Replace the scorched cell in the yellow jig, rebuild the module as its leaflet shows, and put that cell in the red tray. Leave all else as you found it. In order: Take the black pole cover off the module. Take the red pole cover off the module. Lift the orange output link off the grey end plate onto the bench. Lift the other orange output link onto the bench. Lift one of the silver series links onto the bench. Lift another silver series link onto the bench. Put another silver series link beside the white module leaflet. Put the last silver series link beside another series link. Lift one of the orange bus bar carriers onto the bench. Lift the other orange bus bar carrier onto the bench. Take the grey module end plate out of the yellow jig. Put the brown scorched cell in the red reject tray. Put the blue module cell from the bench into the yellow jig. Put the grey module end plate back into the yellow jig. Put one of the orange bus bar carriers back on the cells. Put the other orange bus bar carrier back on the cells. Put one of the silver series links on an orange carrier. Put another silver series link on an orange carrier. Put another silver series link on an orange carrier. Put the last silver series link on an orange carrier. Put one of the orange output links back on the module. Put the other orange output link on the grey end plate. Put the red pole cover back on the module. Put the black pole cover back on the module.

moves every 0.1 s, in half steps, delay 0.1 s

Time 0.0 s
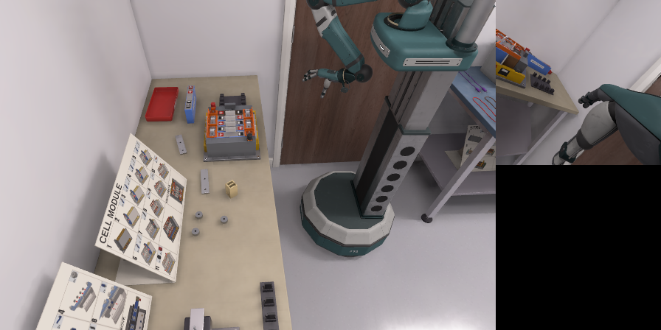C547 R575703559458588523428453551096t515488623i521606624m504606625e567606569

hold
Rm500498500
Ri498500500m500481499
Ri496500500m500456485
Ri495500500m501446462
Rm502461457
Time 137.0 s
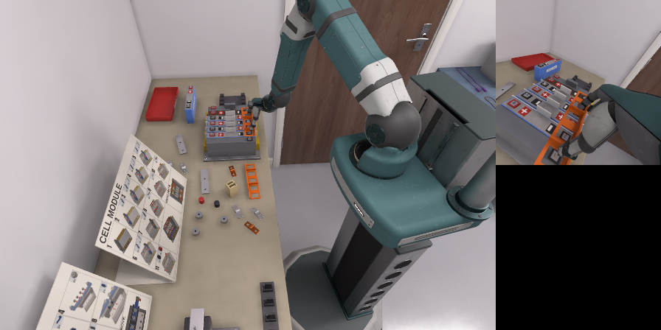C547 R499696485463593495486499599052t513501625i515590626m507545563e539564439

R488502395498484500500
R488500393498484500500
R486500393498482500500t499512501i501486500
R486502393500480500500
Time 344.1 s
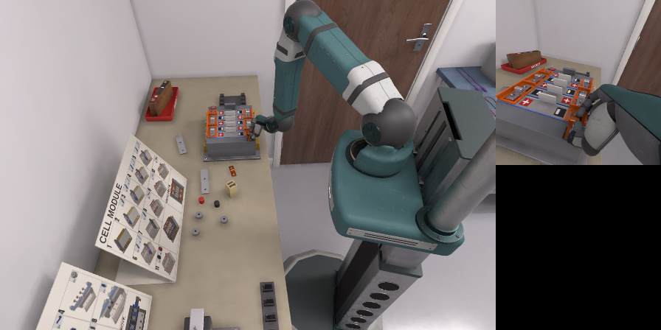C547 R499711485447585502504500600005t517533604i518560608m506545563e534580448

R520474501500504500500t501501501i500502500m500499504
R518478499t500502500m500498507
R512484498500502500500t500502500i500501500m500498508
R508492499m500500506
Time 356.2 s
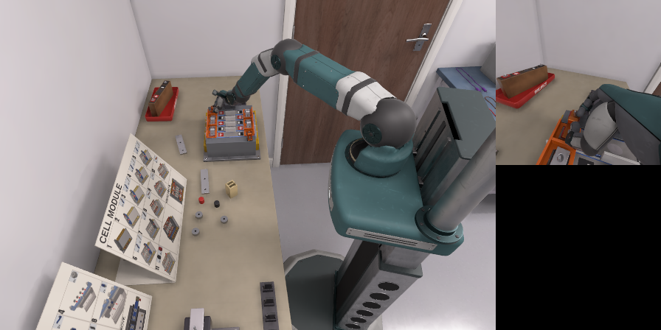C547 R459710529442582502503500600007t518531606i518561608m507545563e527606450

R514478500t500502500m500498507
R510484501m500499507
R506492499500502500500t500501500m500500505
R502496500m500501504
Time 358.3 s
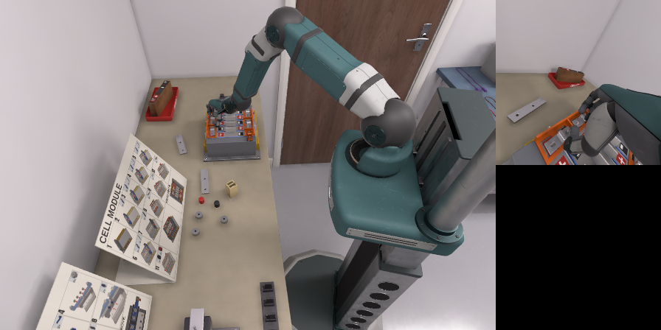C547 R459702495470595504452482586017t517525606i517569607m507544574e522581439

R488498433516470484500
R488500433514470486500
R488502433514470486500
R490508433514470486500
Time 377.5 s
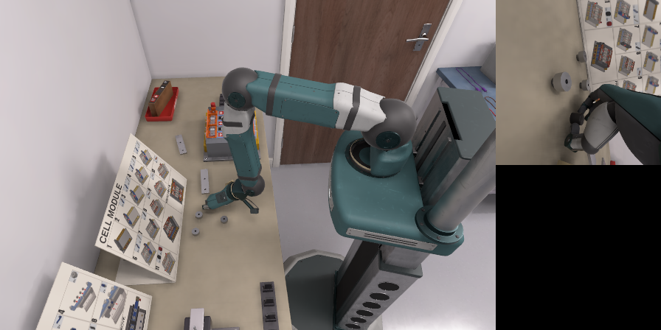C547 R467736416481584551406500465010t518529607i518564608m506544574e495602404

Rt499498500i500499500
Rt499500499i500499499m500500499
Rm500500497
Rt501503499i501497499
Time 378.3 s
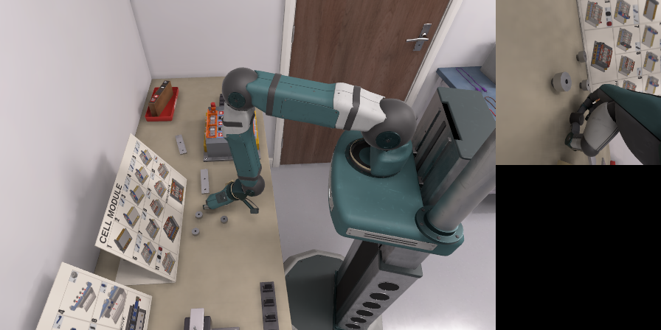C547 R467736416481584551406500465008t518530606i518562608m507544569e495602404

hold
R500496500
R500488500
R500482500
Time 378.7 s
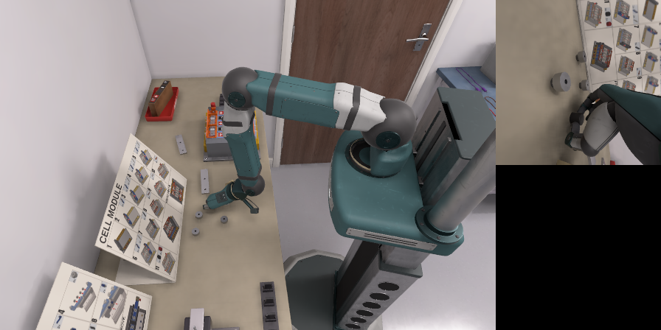C547 R467736416481584551406500465008t518530606i518562608m507544568e495602404

R500480500
R500476500
R500472500
R500474500
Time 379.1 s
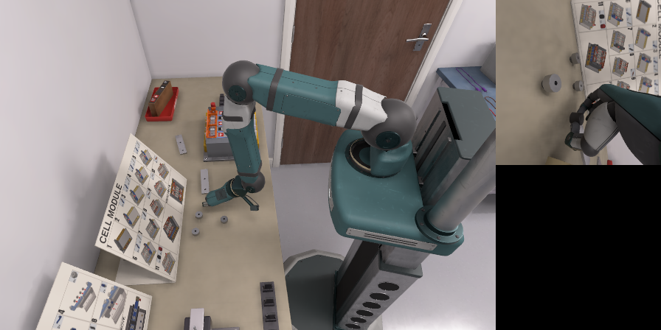C547 R467731416481584551406500465008t518530606i518562608m507544568e496597404

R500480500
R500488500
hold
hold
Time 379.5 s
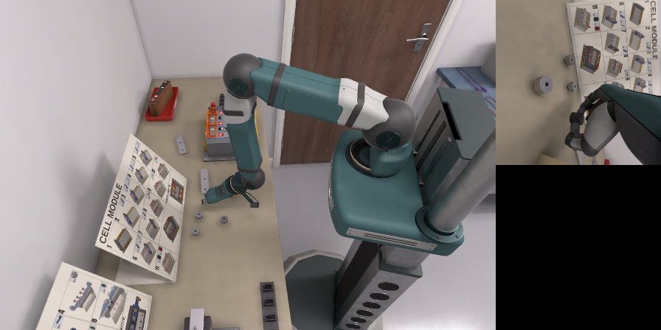C547 R467727416481584551406500465008t518530606i518562608m507544568e497593404

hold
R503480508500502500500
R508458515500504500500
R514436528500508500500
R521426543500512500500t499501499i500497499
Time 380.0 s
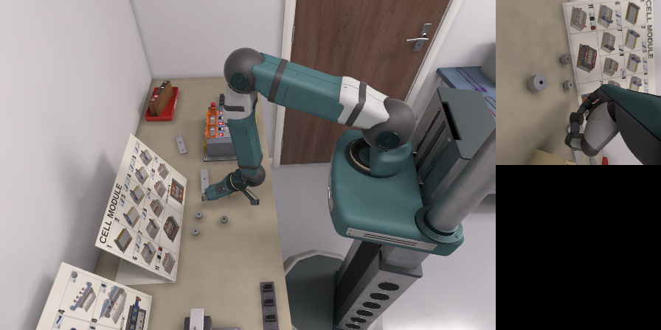C547 R468723417482584552406500467007t518530606i518561608m507544568e498588405

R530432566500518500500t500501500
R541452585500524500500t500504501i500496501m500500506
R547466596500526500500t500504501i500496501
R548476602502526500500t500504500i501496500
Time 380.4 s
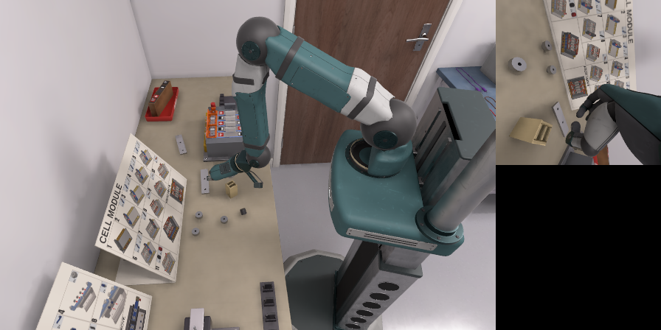C547 R474709430488584553402500479004t518532606i519558607m507544570e506575412

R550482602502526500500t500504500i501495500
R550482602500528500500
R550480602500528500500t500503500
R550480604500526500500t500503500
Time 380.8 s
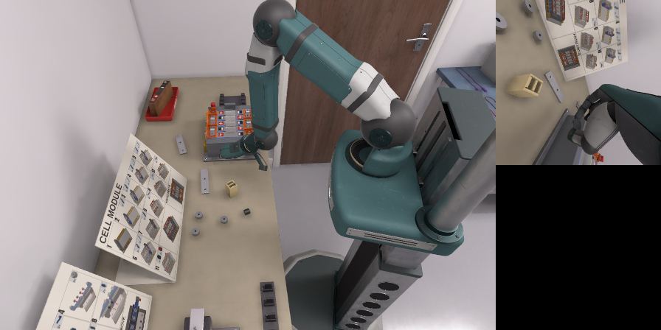C547 R484705450499584555400500498000t518537607i519552608m507544574e515571424

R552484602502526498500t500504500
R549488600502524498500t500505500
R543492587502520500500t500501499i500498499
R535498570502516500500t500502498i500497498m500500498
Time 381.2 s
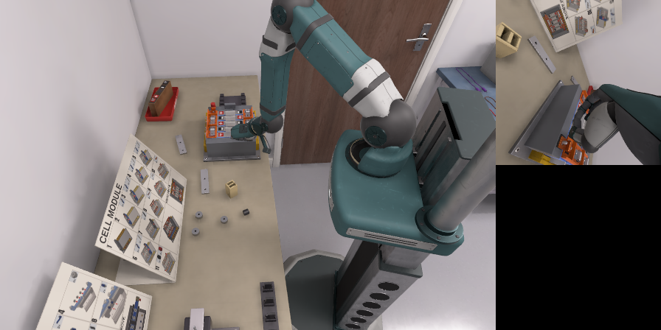C547 R495701474510584554402500519000t518540607i519552609m507544574e527568436

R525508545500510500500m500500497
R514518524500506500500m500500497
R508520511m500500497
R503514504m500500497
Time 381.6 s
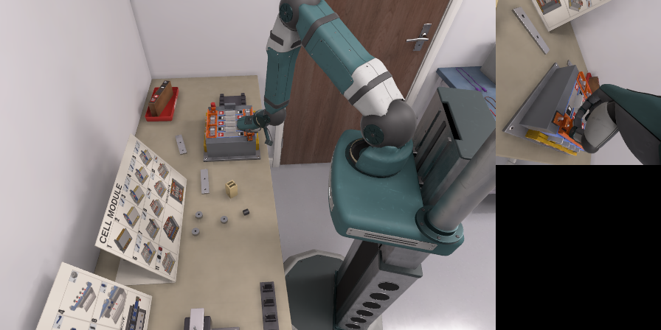C547 R499703482514584553403500525000t518540606i519551608m507544572e530570439

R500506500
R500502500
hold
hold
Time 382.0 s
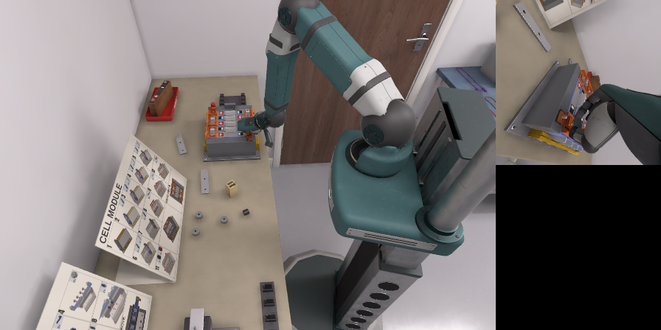C547 R499705482514583553403500525000t518540606i519551608m507544569e529572440

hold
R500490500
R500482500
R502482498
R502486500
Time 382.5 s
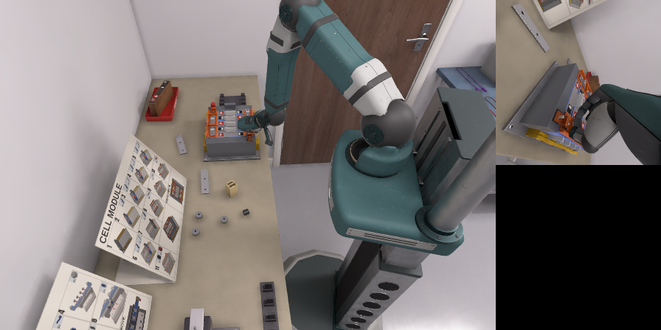C547 R499703482514583553403500525000t518540606i519551608m507544569e530570439

hold
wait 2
Rt500501500i500499501
Rt501495506i498510511
Rt499475517i495531518m500500502
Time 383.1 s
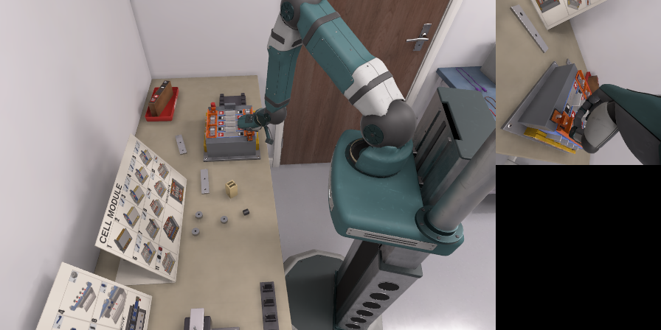C547 R500701482514583553403500525000t518540606i519551608m507544569e530568439

Rt497461517i495546513
Rt498459509i499540503m499500505
Rt500474501
Rt500487498i502509498
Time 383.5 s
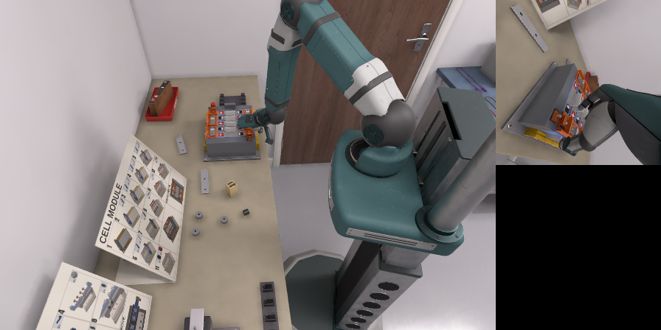C547 R500701482514583553403500525053t516503625i514597626m506544572e530568439

Rt499493498m500500501
Rt499496499i500501500
Rt499500500i499499500
R499490490496500501500t500517501i500489501
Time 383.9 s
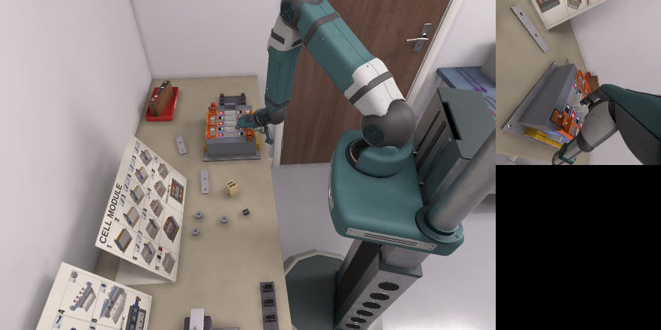C547 R500701482514583553403500525072t515488623i516605624m506544574e530568439

R498478474492502501500t500516501i500485501
R496478448484504502500t500513500i500485501
R494488420476506502500t500511500i500487500
R493498402470506500500t500514500i500487500
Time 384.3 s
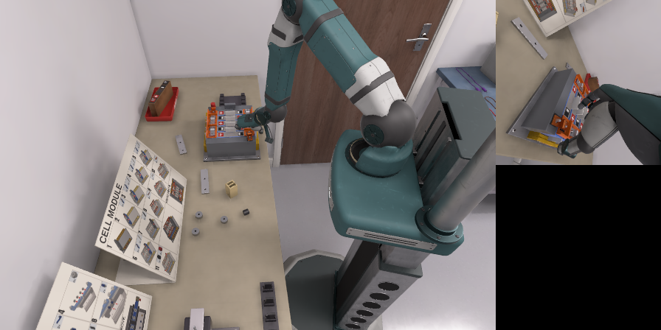C547 R499698476514587548404501527048t515504624i515590625m506544574e531564435

R493504396467508499500t500512500i500488500
R490508394467508499500t500504500i500497500m500500499
R490510392469508497500t500502500i500497500m501500500
R490512392471506494500t500498500i500499500m500500501
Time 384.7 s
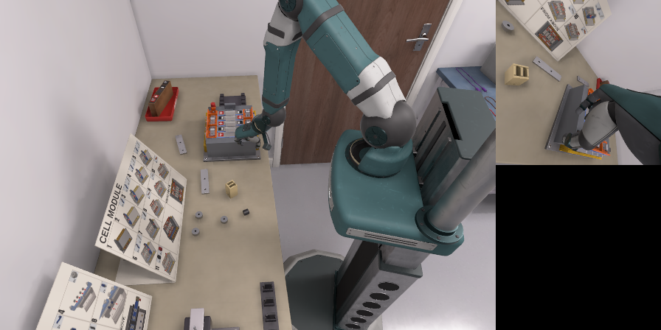C547 R498699454516595527405507531028t515517624i515576625m506544574e527558427

R488512393473506492500t500502500i500495500m500500499
R488514391472504490500t500499500i499500500m499500500
R488514391474504490500t500505500i500496500m500500499
R489528397478504489500t500502500i500501500m500500501
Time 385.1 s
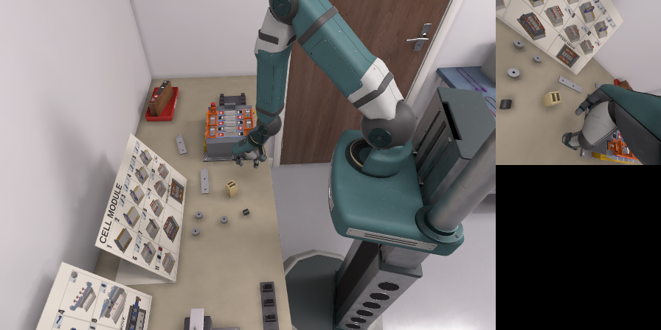C547 R497702431522597506407519532027t515517624i515574625m506544574e521557417

R488550405480502489500
R490560423484500488500
R491558443491500491500
R494548458493500495500
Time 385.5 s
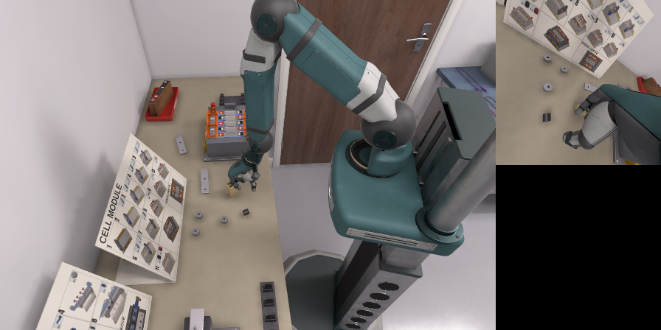C547 R496711412531595493410531530025t515519624i515575625m506544574e511564409

R496538470495500497500
R497526480
R498516486498500498500
R499508492
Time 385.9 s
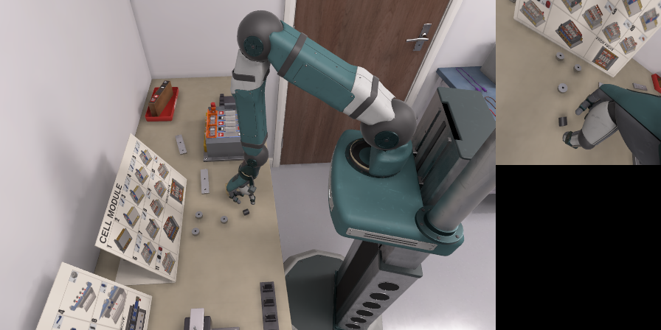C547 R495719405534594490411535529025t515519624i515575625m506544574e505571406

hold
R500500498
hold
hold
R504500499500500502500
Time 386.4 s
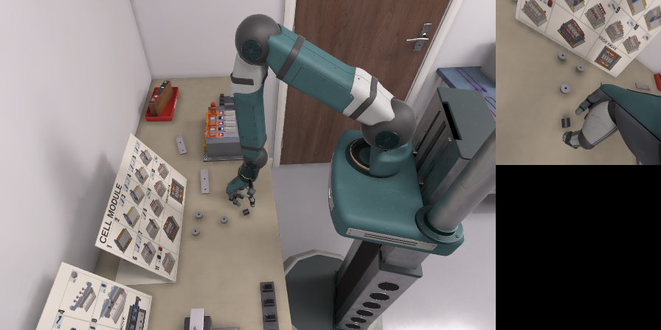C547 R495720404534593489411536529025t515519624i515575625m506544574e505573405

R515506494503500508500
R527512488504500514500
R527516488504500514500
R521520491503498510500
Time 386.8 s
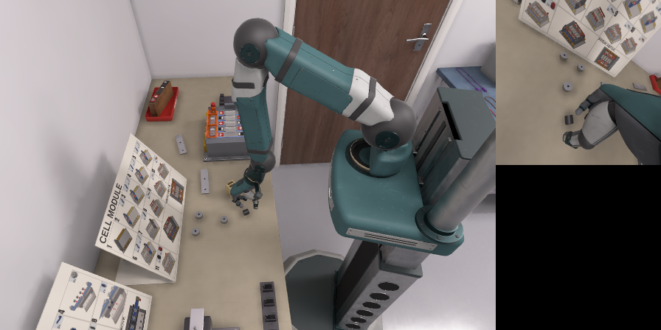C547 R498722403528596491409529530025t515519624i515575625m506544574e504574405

R512520496
R504518499500500502500
R500514500
R498512500
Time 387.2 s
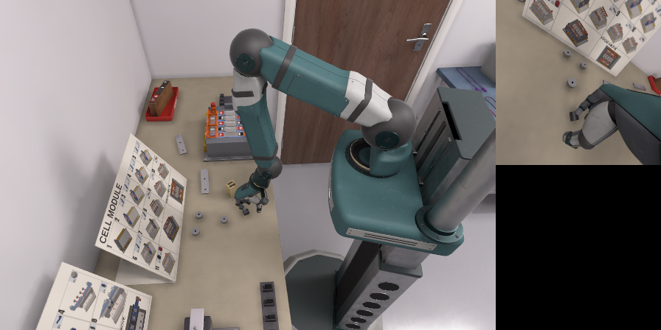C547 R500726402525596492408526530025t515519624i515575625m506544574e501580406

R495508497
R491504495500498500500
R489504496500496500500
R489504496
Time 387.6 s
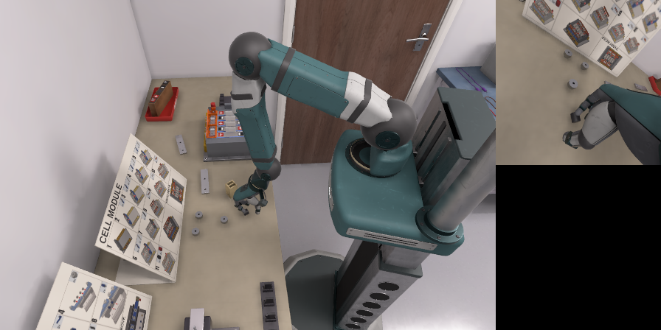C547 R499727401525597492408526529024t515519624i515573625m506544574e500582405

R489506494500498500500
R489508494500496500500
R491510493i499503501
R493510495500498498500
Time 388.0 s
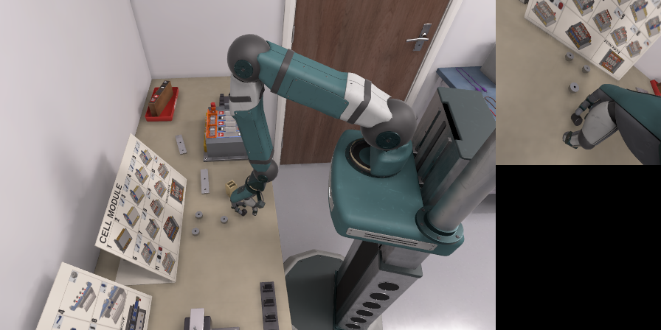C547 R496728400524597493407525526025t515519624i515575626m506544574e500583403

R491508495500498498500i499500500
R489504496i500499500
R487500494500498500500
R487496494500496500500i501499500
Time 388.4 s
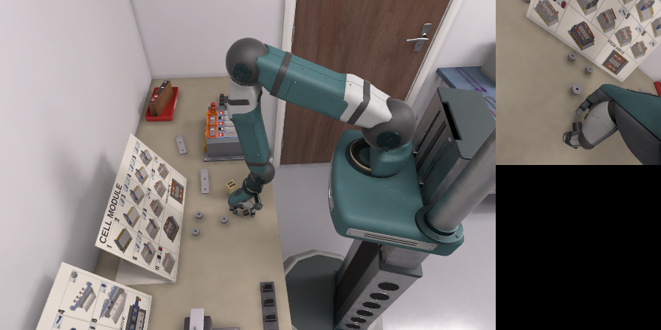C547 R494729399525597493407526525026t515519624i515576626m506544574e499583402

R489482496
R491468497
R496464499
R500470498
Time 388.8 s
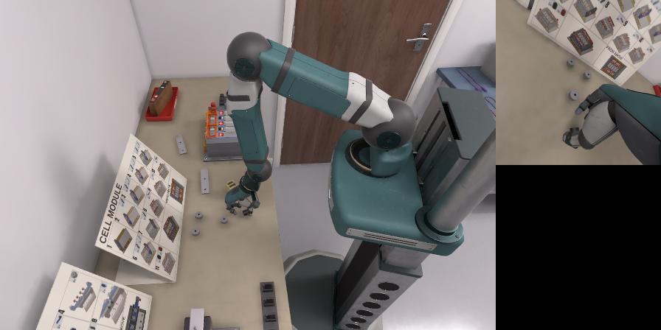C547 R492725399525597494406526524025t515519624i516575626m506544574e500580401

R500478500
R500486500
R500492500
hold
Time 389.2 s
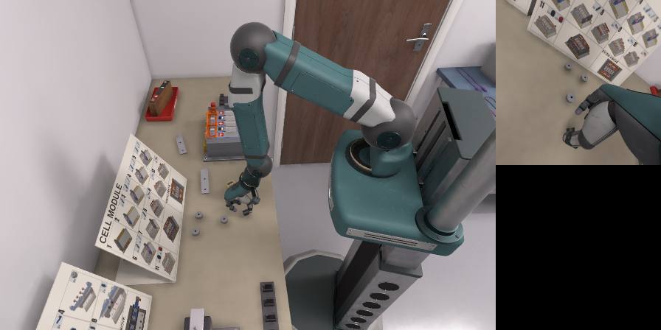C547 R492720398525597493406526524025t515519624i516575626m506544574e502574400

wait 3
Rt500499500i500501500
Rt500492501i499508501
Rt500483501i499516501
Rt500476500i500525499
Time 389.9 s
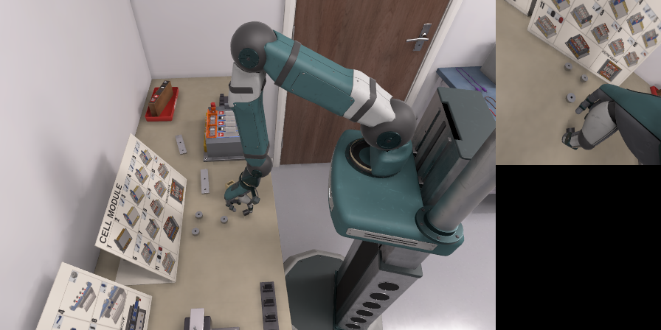C547 R492720398525597493406526524033t515515625i515581627m506544574e502574400

Rt500477498i500522497
hold
Rt500493498
hold
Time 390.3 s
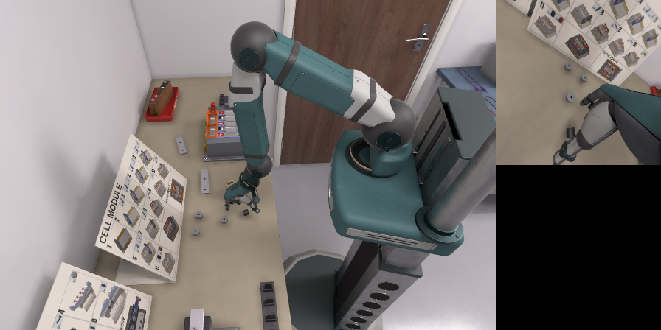C547 R492720398525597493406526524069t515490624i515604624m506544574e502574400

hold
hold
R503502504499510506500t500504501i500497501
R507506505496520513500t500516501i500487501
R507508507494526517500t500515500i500487501
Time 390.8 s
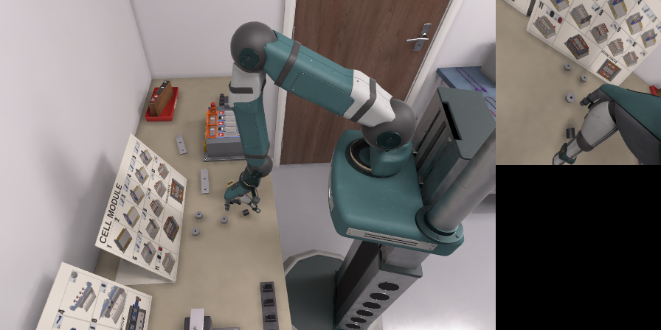C547 R492721399524597492407525526070t515489623i515603625m506544575e502574400

R507510509492528517500t500512496i500490496
R509510509492530517500t500509490i500490487
R510510511491530520500t501511484i501489483
R512510510491530520500t501510487i501490487
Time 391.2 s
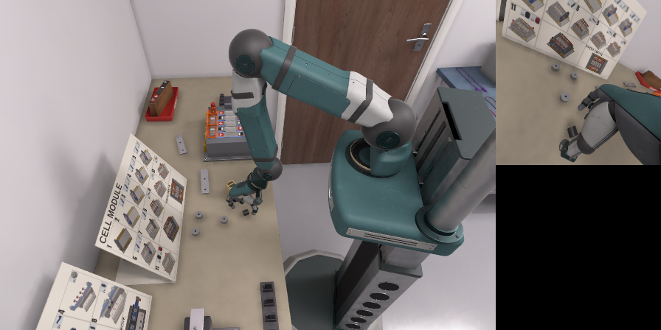C547 R493722400509598484411515544042t515508620i515585621m506544575e501580403

R511510508491528520500t501512492i502490494
R509510509491528522500t499501499i500500501
R509512509491528522500t500508498i501494498m500500497
R509512509489526522500t500503499i500496499m500500499
